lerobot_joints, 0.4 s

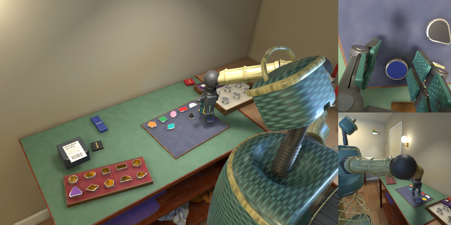R joints 113 69 50 107 93 70 -31, 667 -465 76, 0 1 -100, 91 -41 -1, 52. Torso joints 643. Camera -117 576 1156, 55 -53 -65, -67 -74 4
{"j1.pos": 112.6, "j2.pos": 68.8, "j3.pos": 50.2, "j4.pos": 107.2, "j5.pos": 92.9, "j6.pos": 69.8, "j7.pos": -30.8, "grip.pos": 46, "t1.pos": 642.6}

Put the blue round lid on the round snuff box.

{"j1.pos": 112.1, "j2.pos": 70.8, "j3.pos": 49.0, "j4.pos": 104.5, "j5.pos": 92.3, "j6.pos": 68.9, "j7.pos": -35.0, "grip.pos": 46, "t1.pos": 642.6}
